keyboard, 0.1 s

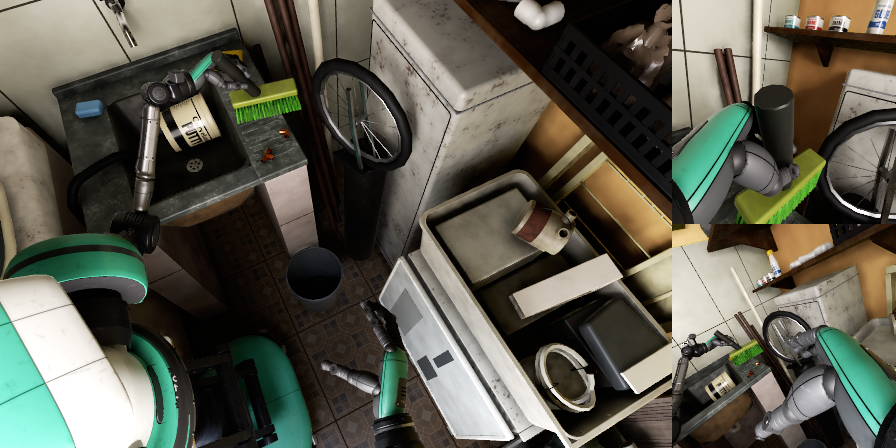R 6 652 115, -67 38 64, 57 -29 77, 96, tips 15 -12 123, 21 106 124, 4 106 125, -13 107 122, -28 104 102. L -250 725 777, 82 56 10, -14 37 -92, 15, tips 16 -26 124, 22 -52 125, 4 -61 124, -12 -57 121, -28 -56 109. Camera 1820, -2 90 44, 100 2 0

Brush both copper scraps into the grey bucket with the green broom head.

L> a1 r1 x15 index 1 -1 1 middle 0 1 -1
